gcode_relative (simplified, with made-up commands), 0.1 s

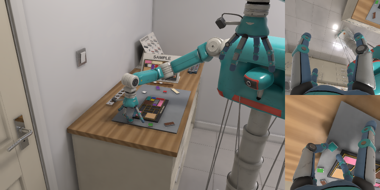R 422 -515 39, -1 0 -100, -100 -9 1, 31, tips 0 -22 123, 92 0 112, 0 22 123, -91 0 113. L 481 58 501, 0 0 -100, 0 -100 0, 126, tips 0 73 123, 73 0 123, 0 -73 123, -73 0 123. Base. Camera 1136 318 695, -62 -65 -43, -73 69 2

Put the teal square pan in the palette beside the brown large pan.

T1 G91 G1 X0.1 Y0.2 Z-3.6
